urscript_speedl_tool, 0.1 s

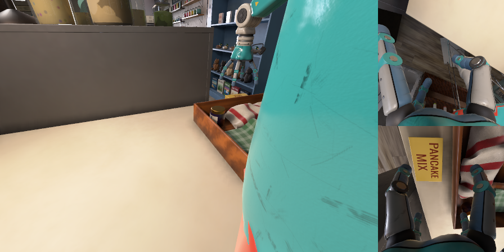R 206 160 635, 0 100 0, -48 0 -88, 126, tips 0 -72 123, 72 0 124, 0 72 123, -72 0 123. L -338 67 -124, 1 100 1, -10 -1 100, 58, tips 0 35 123, 97 0 108, 0 -36 123, -96 0 108. Base. Head -59 31. Camera 294, 0 52 85, 100 0 0

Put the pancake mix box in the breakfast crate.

speedl(in_tool([0.014, -0.084, 0.023, -0.03, 0.01, 0.09]), a=5) # right
rq_move(0) # right
set_thumb([0.000, 0.000, 0.000]) # right
set_index([0.000, 0.000, 0.000]) # right
set_middle([0.000, 0.000, 0.000]) # right
set_ring([0.000, 0.000, 0.000]) # right
speedl(in_tool([0.000, 0.000, 0.000, 0.00, 0.00, 0.00]), a=5) # left
rq_move(137) # left
set_thumb([0.000, 0.000, 0.000]) # left
set_index([0.000, 0.000, 0.000]) # left
set_middle([0.000, 0.000, 0.000]) # left
set_ring([0.000, 0.000, 0.000]) # left
set_base([0.000, 0.000, 0.00])
set_head([0.00, 0.00])
